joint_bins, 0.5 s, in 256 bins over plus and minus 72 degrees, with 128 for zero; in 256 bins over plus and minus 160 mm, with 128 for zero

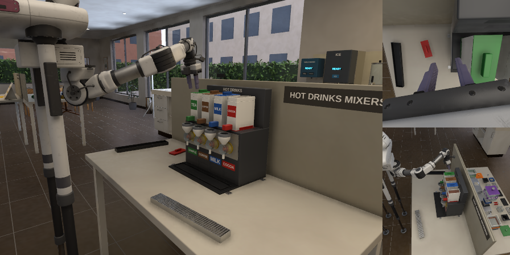R joints 42 110 -79 82 101 -93 30, 837 19 1164, 22 3 -98, 21 -98 2, 38. Torso joints 681. Base. Camera -32 -1114 1246, 59 78 -21, 80 -60 0

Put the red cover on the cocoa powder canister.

124 116 115 155 109 150 155 87 128 128 128 128
